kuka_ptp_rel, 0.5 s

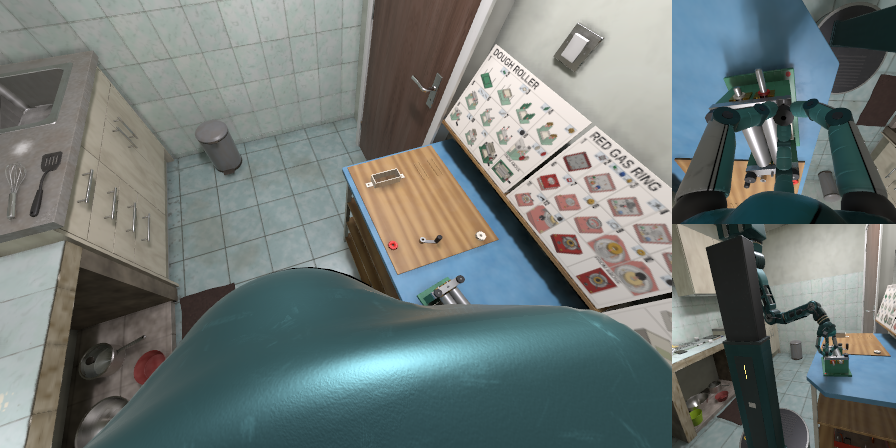R joints 99 9 97 -14 -68 -160, -10 -406 126, -1 0 -100, 48 88 0, 18, tips 0 -17 152, 15 9 152, -15 9 151. Torso joints 836. Base. Camera 91 -22 892, 45 -16 -88, -34 -94 0

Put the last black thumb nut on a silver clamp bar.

PTP_REL {A1 0.03, A2 -0.04, A3 -1.82, A4 -0.16, A5 1.79, A6 0.44}
GRIP(3.5)
SET_thumb({thumb_x 0.0, thumb_y -0.9, thumb_z 0.9})
